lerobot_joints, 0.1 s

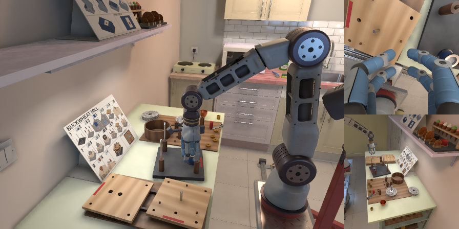R joints -5 3 124 0 54 71, 675 34 190, 0 0 -100, 41 -91 0, 19, tips 18 -17 146, 18 17 146, -18 18 146, -18 -19 146. Torso joints 388. Base. Camera 550 812 746, 22 -88 -43, -97 -25 1
{"j1.pos": -5.2, "j2.pos": 2.5, "j3.pos": 123.5, "j4.pos": -0.3, "j5.pos": 54.0, "j6.pos": 71.4, "grip.pos": 15, "thumb_x.pos": 18.3, "thumb_y.pos": -17.5, "thumb_z.pos": 146.4, "index_x.pos": 18.4, "index_y.pos": 17.2, "index_z.pos": 146.3, "middle_x.pos": -18.4, "middle_y.pos": 18.2, "middle_z.pos": 146.1, "ring_x.pos": -18.4, "ring_y.pos": -18.6, "ring_z.pos": 146.1, "t1.pos": 388.0, "forward.pos": 0.0, "left.pos": 0.0, "turn_left.pos": 0.0}

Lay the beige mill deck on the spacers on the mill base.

{"j1.pos": -12.4, "j2.pos": 6.5, "j3.pos": 126.7, "j4.pos": 0.3, "j5.pos": 46.6, "j6.pos": 70.2, "grip.pos": 10, "thumb_x.pos": 18.2, "thumb_y.pos": -16.5, "thumb_z.pos": 146.4, "index_x.pos": 18.4, "index_y.pos": 17.2, "index_z.pos": 147.2, "middle_x.pos": -18.4, "middle_y.pos": 17.2, "middle_z.pos": 146.1, "ring_x.pos": -18.4, "ring_y.pos": -16.6, "ring_z.pos": 146.1, "t1.pos": 388.0, "forward.pos": 0.0, "left.pos": 0.0, "turn_left.pos": 0.0}
